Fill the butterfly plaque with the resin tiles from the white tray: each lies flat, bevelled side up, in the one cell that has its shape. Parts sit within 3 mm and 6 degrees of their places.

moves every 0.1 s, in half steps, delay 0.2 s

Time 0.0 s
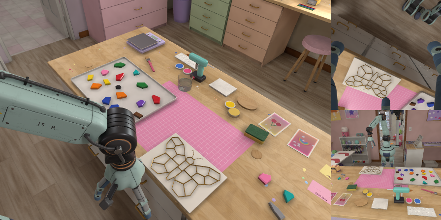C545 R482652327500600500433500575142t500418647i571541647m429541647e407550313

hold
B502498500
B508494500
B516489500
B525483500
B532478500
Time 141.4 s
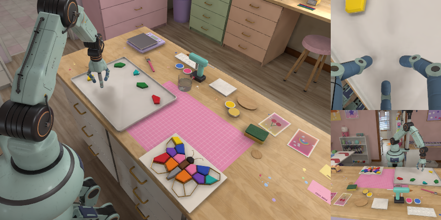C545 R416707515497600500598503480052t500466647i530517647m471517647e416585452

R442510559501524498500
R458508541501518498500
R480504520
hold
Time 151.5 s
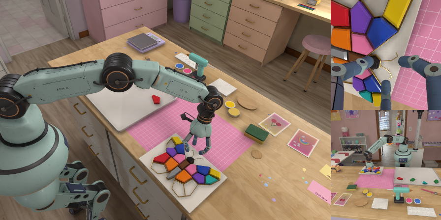C545 R540707403484597480591522535048t500468647i528516647m472516647e468617412

hold
hold
hold
hold
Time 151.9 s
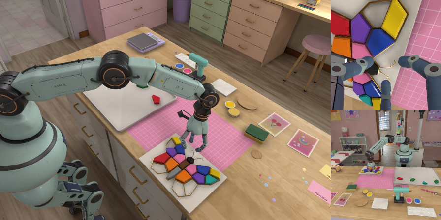C545 R537707407484597480591522535048t500468647i528516647m472516647e466617415

R488496519501504498500
R477494540501510498500
R462490569502516497500
R450490590504522498500
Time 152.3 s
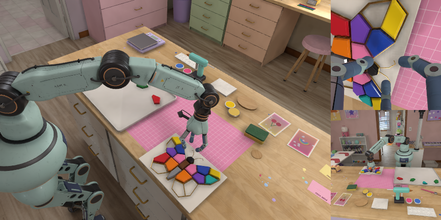C545 R536707408484597480591522534048t500468647i528516647m472516647e465615416

R443490603504524498500
R439492607505526496500
R438492609504526495500
R437492611504526495500
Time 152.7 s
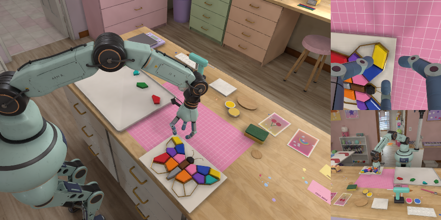C545 R526705426484597485596519521048t500468647i528516647m472516647e460604425

R437494611505526496500
R438496609505526496500
R438496609504526495500
R438498609504526495500
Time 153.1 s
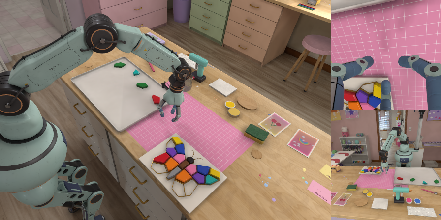C545 R512703451486598490599515502048t500468647i528516647m472516647e452594435

R438498609504526495500
R438500609502526497500
R437500611504526495500
R438502609504526495500
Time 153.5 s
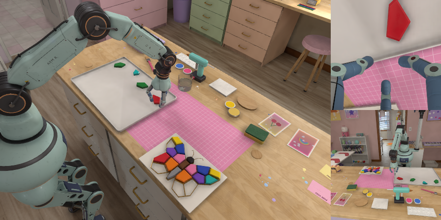C545 R498703475488599495598511482048t500468647i528516647m472516647e444589446

R438502609502526494500
R438504609502526494500
R437506611501526496500
R438506609501524496500
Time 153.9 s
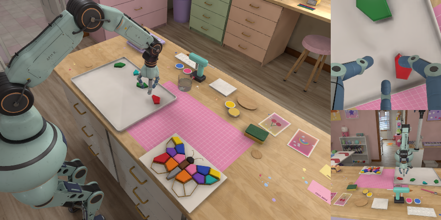C545 R484703499492600498593507463048t500468647i528516647m472516647e437588457

R437506611502526494500
R438508606502526494500
R440508603501524496500
R444510598501522496500
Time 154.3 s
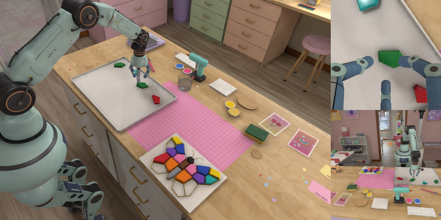C545 R470704523496600500584503446048t500468647i528516647m472516647e429592468

R458510576501518496500
R469508552500512497500
R485504526501506498500
hold
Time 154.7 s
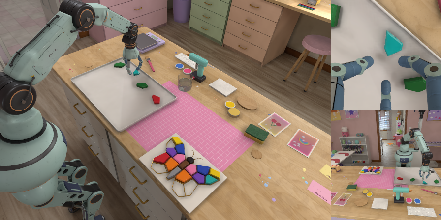C545 R458706543499600500574500433048t500468647i528516647m472516647e422600479

hold
R501500498500500500500
hold
R500506500
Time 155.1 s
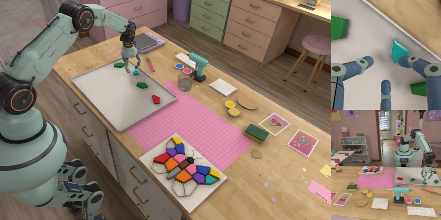C545 R456707547500600500572500431048t500468647i528516647m472516647e420602481

R498514499
R497518500
R497520500
R500520500
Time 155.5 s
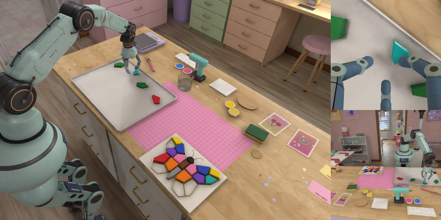C545 R456708547500600500572500431048t500468647i528516647m472516647e421603481

R500516500
R498508499
R495502496
R489502491
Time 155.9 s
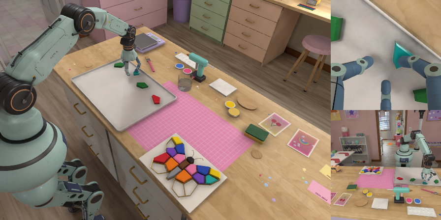C545 R456712547500600500572500431048t500468647i528516647m472516647e421605482

R485502486
R485502486
R486502489
R491502493
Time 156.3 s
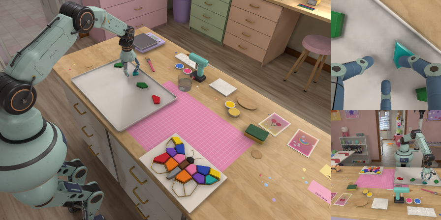C545 R454712545500600500572500430048t500468647i528516646m472516647e420603481

hold
hold
hold
R500494500
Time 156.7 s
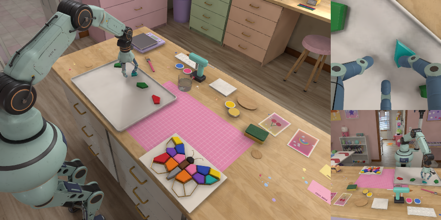C545 R452712543500600500572500431048t500468647i528516646m472516647e419601480

R502486501500496500500
R512482504500482500500
R525486507500466500500
R538496509500446500500
R544504512500438500500
